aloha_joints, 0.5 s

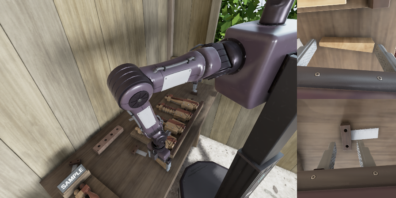R joints 86 22 -126 70 -52 8 -73, 541 -176 862, 1 0 -100, 58 -81 1, 38. L joints 49 100 -123 120 -17 -22 -158, 120 412 824, -1 0 -100, -93 -36 0, 110. Torso joints 848. Base. Camera -259 608 1546, 74 -32 -59, -43 -90 -6
[0.850, 1.744, -2.153, 2.090, -0.298, -0.387, -2.757, 1.00, 1.494, 0.380, -2.206, 1.218, -0.913, 0.138, -1.278, 0.34, 0.848, 0.000, 0.000, 0.000]

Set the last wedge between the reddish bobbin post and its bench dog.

[0.849, 1.750, -2.152, 2.090, -0.296, -0.376, -2.754, 0.64, 1.494, 0.379, -2.206, 1.217, -0.913, 0.139, -1.278, 0.34, 0.848, 0.000, 0.000, 0.000]
